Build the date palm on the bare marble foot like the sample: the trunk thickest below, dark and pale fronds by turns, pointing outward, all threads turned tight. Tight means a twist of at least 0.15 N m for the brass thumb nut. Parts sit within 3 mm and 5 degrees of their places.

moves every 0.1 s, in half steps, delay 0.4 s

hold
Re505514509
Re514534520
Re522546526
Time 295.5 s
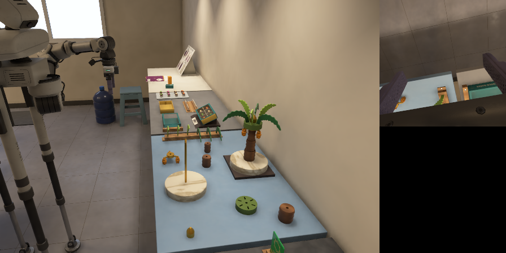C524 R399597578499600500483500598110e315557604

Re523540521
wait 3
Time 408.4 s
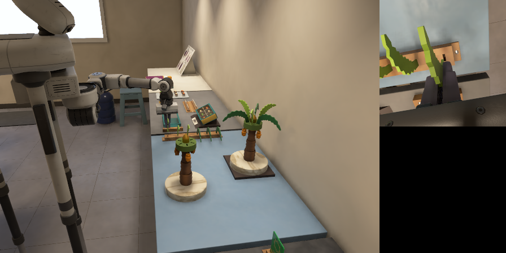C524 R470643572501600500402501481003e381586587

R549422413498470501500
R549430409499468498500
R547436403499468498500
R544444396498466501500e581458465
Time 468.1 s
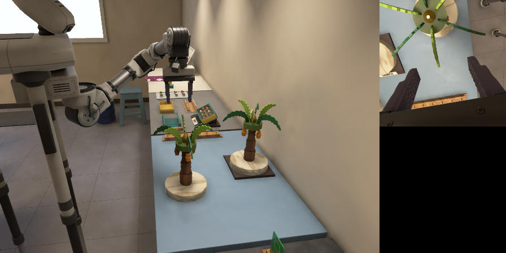C524 R490579484500600498401500483070e448555557

done
